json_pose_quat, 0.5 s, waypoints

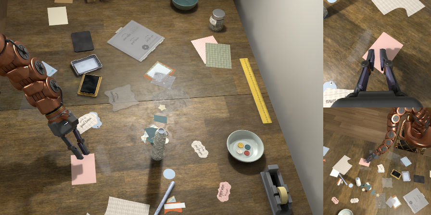R 518 -418 46, 45 -58 -68, -77 -63 3, 12. Camera 553 -1121 1234, 16 58 -80, 98 -15 9
{"arm": {"position": [0.518, -0.418, 0.046], "rotation": [0.184, 0.831, -0.387, 0.354], "gripper": 0.012}}

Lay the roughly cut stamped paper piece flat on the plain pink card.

{"arm": {"position": [0.517, -0.389, 0.051], "rotation": [0.070, 0.921, -0.127, 0.361]}}
